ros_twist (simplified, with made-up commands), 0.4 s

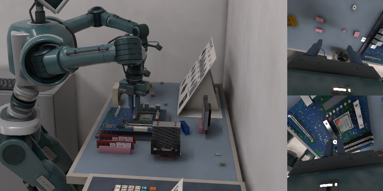R 372 -114 76, 0 0 -100, 85 -53 0, 13. L 453 188 125, 1 1 -100, -29 -96 -1, 80. Base. Camera 101 -1721 708, 18 93 -33, 98 -19 0

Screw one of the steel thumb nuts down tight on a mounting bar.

right_twist: {linear: {x: 0.000, y: 0.000, z: -0.013}, angular: {x: 0.00, y: 0.00, z: 0.00}}
right_gripper: {position: 0.000}
left_twist: {linear: {x: 0.000, y: 0.000, z: 0.000}, angular: {x: 0.00, y: 0.00, z: 0.00}}
left_gripper: {position: 0.080}
cmd_vel: {linear: {x: 0.000, y: 0.000}, angular: {z: 0.000}}
